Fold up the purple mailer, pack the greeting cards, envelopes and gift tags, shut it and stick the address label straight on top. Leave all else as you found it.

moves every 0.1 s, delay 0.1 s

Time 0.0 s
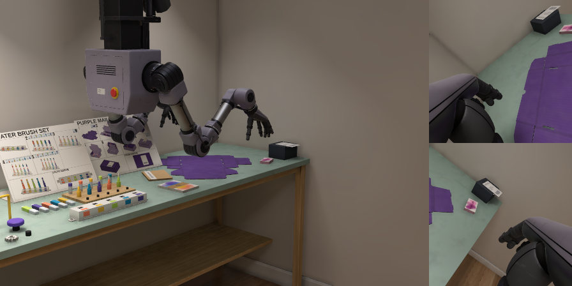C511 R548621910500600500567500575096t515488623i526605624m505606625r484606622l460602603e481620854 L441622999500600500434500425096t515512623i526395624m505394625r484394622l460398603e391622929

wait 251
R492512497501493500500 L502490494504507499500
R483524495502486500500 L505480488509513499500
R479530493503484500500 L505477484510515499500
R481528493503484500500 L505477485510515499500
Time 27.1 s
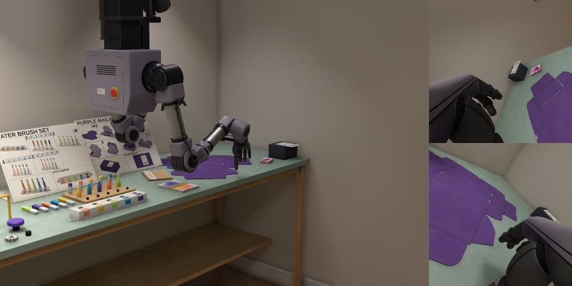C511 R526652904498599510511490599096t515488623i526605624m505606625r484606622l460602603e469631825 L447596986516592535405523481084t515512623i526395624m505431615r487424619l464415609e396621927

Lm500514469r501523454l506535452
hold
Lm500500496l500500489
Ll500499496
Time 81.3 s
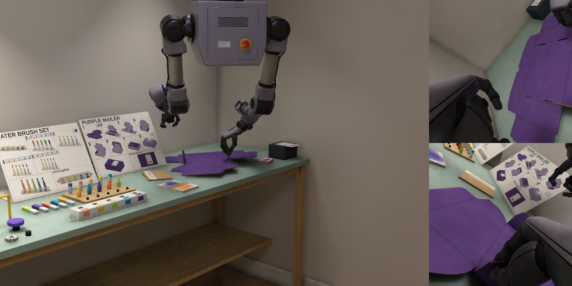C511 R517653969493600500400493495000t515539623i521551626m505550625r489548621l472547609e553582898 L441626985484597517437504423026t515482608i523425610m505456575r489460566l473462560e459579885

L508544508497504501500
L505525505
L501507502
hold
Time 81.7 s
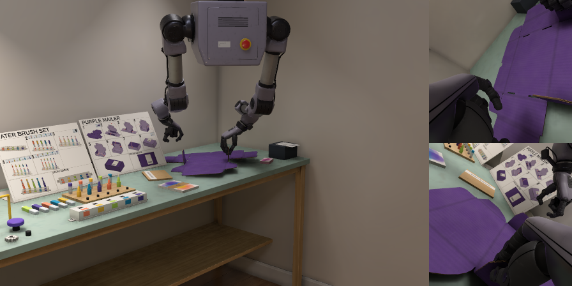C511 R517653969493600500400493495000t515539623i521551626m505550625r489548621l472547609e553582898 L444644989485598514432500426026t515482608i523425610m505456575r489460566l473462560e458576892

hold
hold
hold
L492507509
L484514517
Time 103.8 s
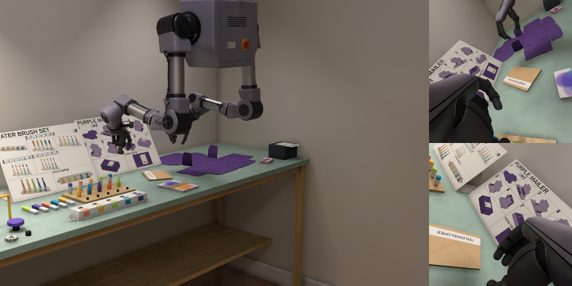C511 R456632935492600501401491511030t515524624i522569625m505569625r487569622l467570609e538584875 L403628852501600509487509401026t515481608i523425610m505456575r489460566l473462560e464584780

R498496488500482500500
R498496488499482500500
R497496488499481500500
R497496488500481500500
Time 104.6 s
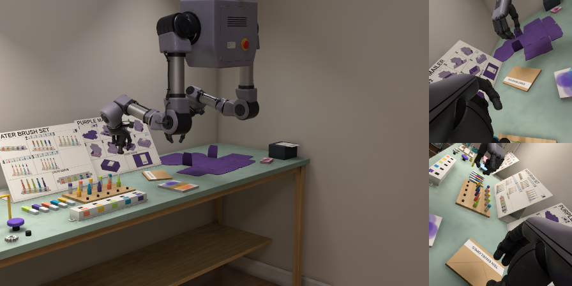C511 R454628924492600497410491458030t515524624i522569625m505569625r487569622l467570609e534585881 L403628852501600508487509401026t515481608i523425610m505456575r489460566l473462560e464584780

R500500500 L500500500500499500500
hold
hold
hold
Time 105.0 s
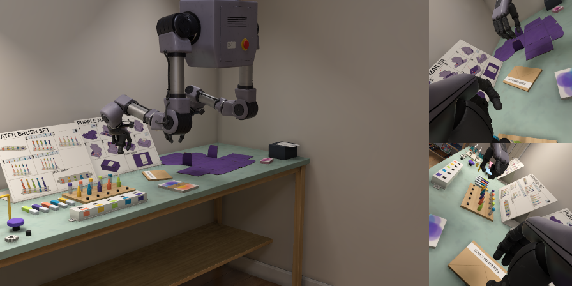C511 R454628923492600496411491455030t515524624i522569625m505569625r487569622l467570609e533585881 L403628852501600509488509401026t515481608i523425610m505456575r489460566l473462560e464584780

Rt500497501i501505501m500497498r500499499
Rt500486503i502517503m500484487r501488493l501494499
Rt500473501i503527501m500478470r502476477l504480489
Rt500470498i503528498m500481460r501474458l506467469
Rt500478497i502519497m500493469r500485455l504475459
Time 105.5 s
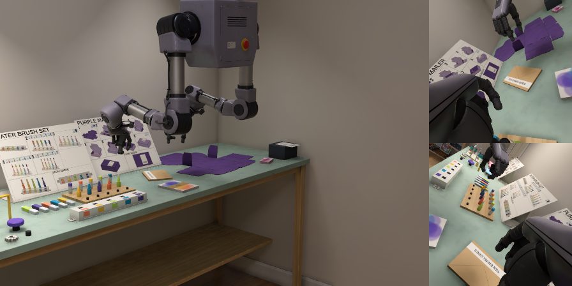C511 R454628923492600496411491455051t515504626i525592628m505548601r489549605l470554602e533585881 L403628852501600509488509401026t515481608i523425610m505456575r489460566l473462560e464584780

Rm500499483l501491468
Rm500499492r500499491l500501482
Rr500500497l500501493
Rr500501498l500500496
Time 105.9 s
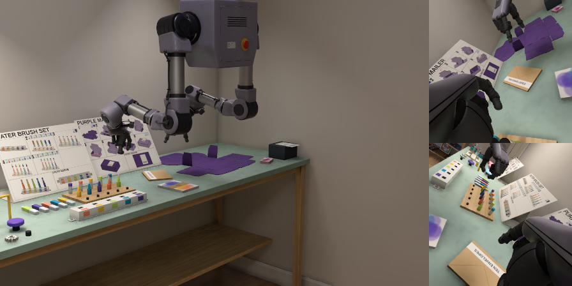C511 R454628923492600496411491455071t515488623i526603625m505544576r489539569l473537562e533585881 L403628852501600509488509401026t515481608i523425610m505456575r489460566l473462560e464584780

Rm500500499 B500496500
B501488500
B501478499
B501470499
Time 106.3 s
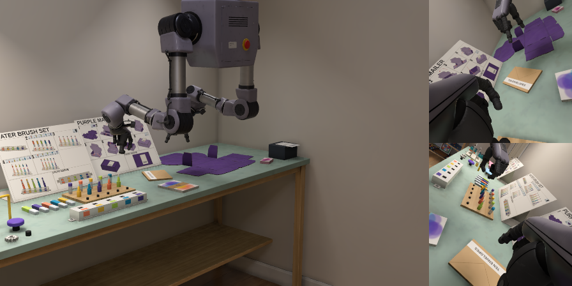C511 R455628926492600496411491455071t515488623i526603625m505544574r489540566l473537560e535585883 L405628854501600508488509401026t515481608i523425610m505456575r489460566l473462560e465584782

B502462499
B502455499
B503448499
B503443499
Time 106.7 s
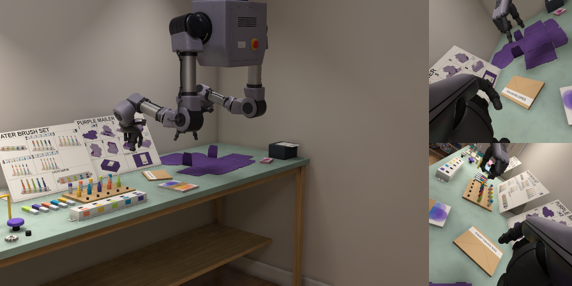C511 R466628940492600496411491455071t515488623i526603625m505544574r489540566l473537559e544585896 L416628869501600509488509401026t515481608i523425610m505456575r489460566l473462560e475584795

B503438499
B503434499
B503433499
B503432499
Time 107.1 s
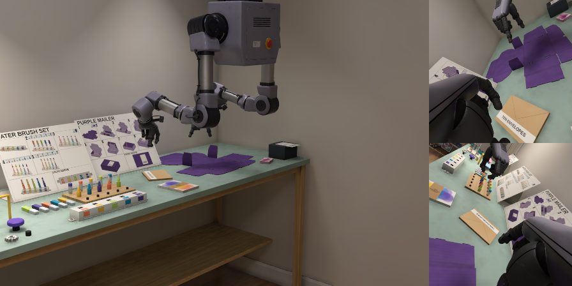C511 R483628963492600497411491455071t515488623i526603625m505544574r489540566l473537559e560585918 L433628892501600509488509401026t515481608i523425610m505456575r489460566l473462560e491584817

B503430498
B503433498
B503435499
B503438499
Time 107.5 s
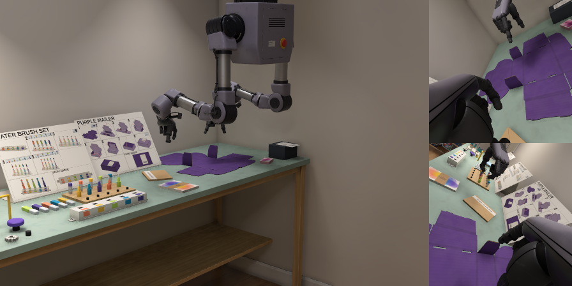C511 R502628988492600496411491456071t515488623i526603625m505544574r489540566l473537559e579585942 L451628917501600509487509401026t515481608i523425610m505456575r489460566l473462560e509584842

B503441499
B503447499
B502454499
B502461499
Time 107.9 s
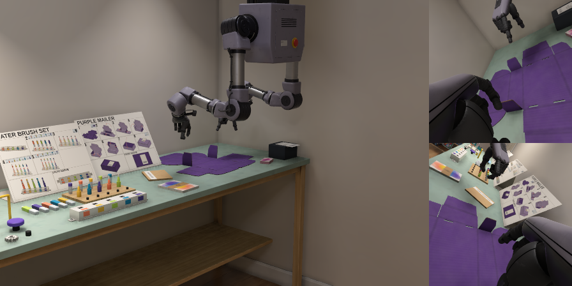C511 R517628999492600496411491456071t515488623i526603625m505544574r489540566l473537559e594585963 L466628937501600509487509401026t515481608i523425610m505456575r489460566l473462560e524584863

B501469499
B501477499
B501485500
hold
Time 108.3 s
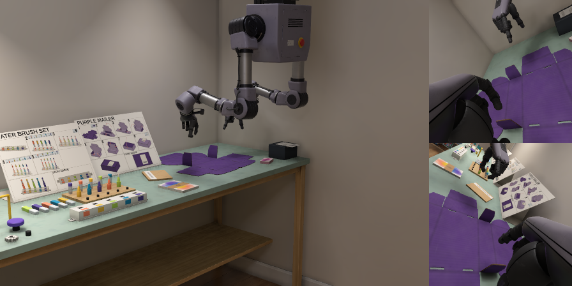C511 R525628999492600496411491456071t515488623i526603625m505544574r489540566l473537559e603585974 L474628947501600508487509401026t515481608i523425610m505456575r489460566l473462560e533584874

hold
hold
hold
hold
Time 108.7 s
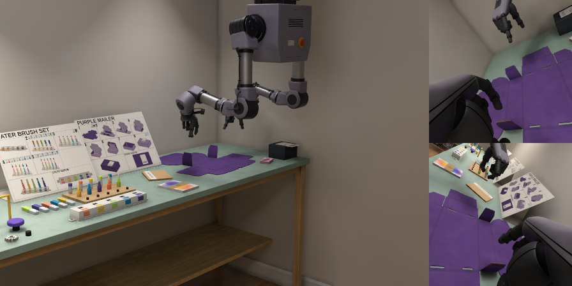C511 R525628999492600496411491456071t515488623i526603625m505544574r489540566l473537559e604585975 L473628947501600508487509401026t515481608i523425610m505456575r489460566l473462560e533584875

hold
R507513495499499501500t500505501i500498500 L508513495501501500500
R514526489499497502500t500508502i499495501 L516526490502502500500
R519532486499496501500t500511501i499493500 L521532487502503499500
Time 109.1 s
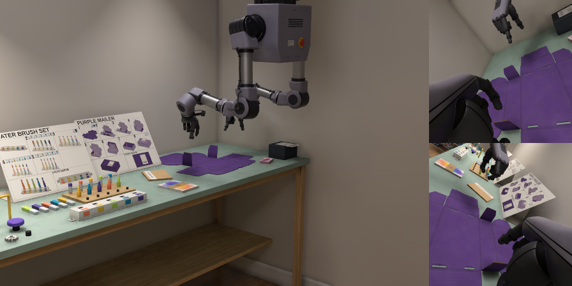C511 R527632999491599495411490455067t515490623i525600626m505544574r489540566l473537559e605584975 L476632946502600509486510402026t515481608i523425610m505456575r489460566l473462560e534583874

R516530487499496502500t500511501i499493499 L518530488502503500500
R515530488499497502500t500508500 L518530489503503500500
R517531487499497502500i499494497 L520531488503502499500
R516530487499497502500t500502496i500493493 L518529489502502500500
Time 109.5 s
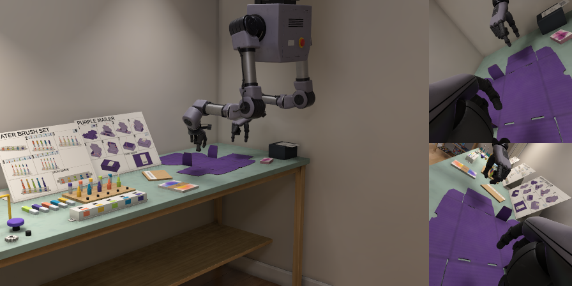C511 R534646999489599493414487451049t515504625i525591626m505544574r489540566l473537559e612584972 L485646941503599513481513403026t515481608i523425610m505456575r489460566l473462560e540582869

R516529489499497502500t500505492i499491489 L518529490502503500500
R517529489499496502500t500508488i499491487 L519530489502503500500
R517530488499496502500t500509487i500495493 L518530488502502500500
R514527488499497501500t500506493i500496496 L516526490502502499500
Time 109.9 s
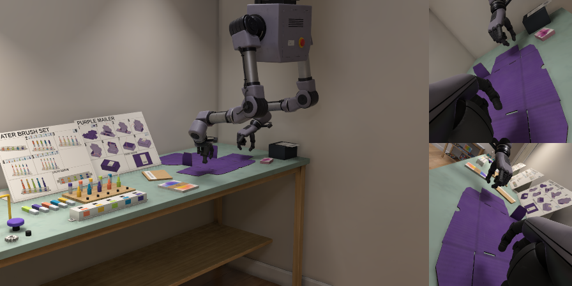C511 R541659999486599491418483446035t515511615i524578612m505544574r489540566l473537559e616583972 L493659936504599516478516404026t515481608i523425610m505456575r489460566l473462560e543581866

R511521491499498501500t500504495i500497498 L513521491502502499500
R508515494499498501500t500499500i500501500 L509516494502502500500
R506510496t501508497i500493497m500500498r500500499l500501499 L507511496
R502505498t500500499i500499499m500499500r500499500l500501500 L503505498
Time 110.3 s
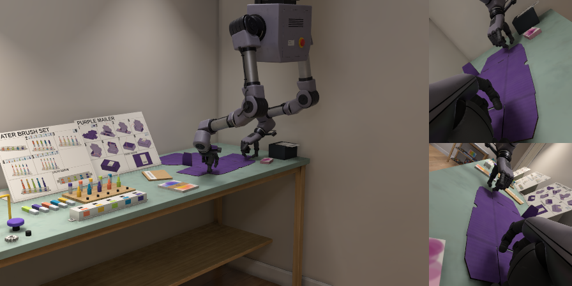C511 R546667999485598489420481444030t515516609i524576610m505544574r489540566l473537559e617583973 L498668933505598519475519405026t515481608i523425610m505456575r489460566l473462560e543581866

Rt500499500i500498500m500500501r500499500 L501501499
Rt499499500i500502501m500500501l500500501
Rt500501500
Rr500501500
hold
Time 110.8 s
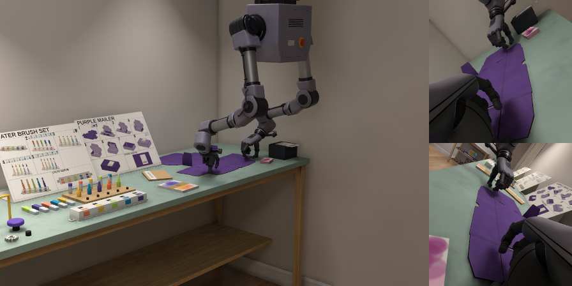C511 R546668999485598489420481444026t515518608i523574610m505543574r489540566l473538560e617583973 L498668933505598519475519405026t515481608i523425610m505456575r489460566l473462560e543581865

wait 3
R499501500 L500501500
R500503500 L500503500
R500505500 L500505500
R500505500 L500505500
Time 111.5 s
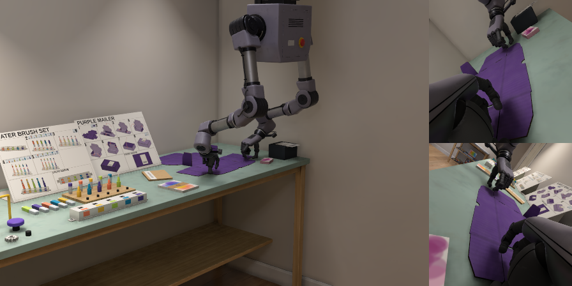C511 R546669999485598489420481444026t515518608i523574610m505543574r489540566l473538560e617583973 L498669933505598519475519405026t515481608i523425610m505456575r489460566l473462560e543581866

R500505500 L499505500
R500505500 L500505500
R500505500 L500505500
R500499499 L500499500
